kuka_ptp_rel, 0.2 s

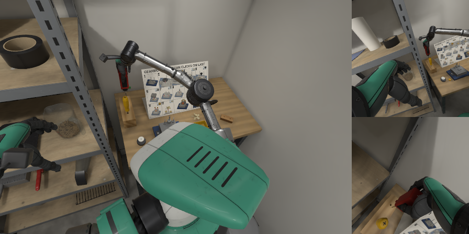R joints 124 16 -92 56 82 -80 48, 675 -67 272, -1 5 -100, 99 -11 -1, 35, tips 21 21 124, 20 72 126, 3 70 125, -13 67 121, -27 66 109. L joints 121 71 -29 112 115 -111 52, 277 253 458, 14 -36 -92, -96 17 -21, 90, tips 15 6 124, 21 -99 125, 4 -100 125, -12 -100 122, -28 -100 105. Torso joints 212. Base. Camera -32 155 850, 47 -42 -77, -56 -82 11

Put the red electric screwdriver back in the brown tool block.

R: PTP_REL {A1 -0.79, A2 -2.47, A3 -0.05, A4 -4.10, A5 -0.09, A6 0.83, A7 -1.51}
R: GRIP(19.6)
L: PTP_REL {A1 0.07, A2 -0.11, A3 -0.03, A4 0.02, A5 -0.03, A6 -0.04, A7 0.10}
L: GRIP(90.3)
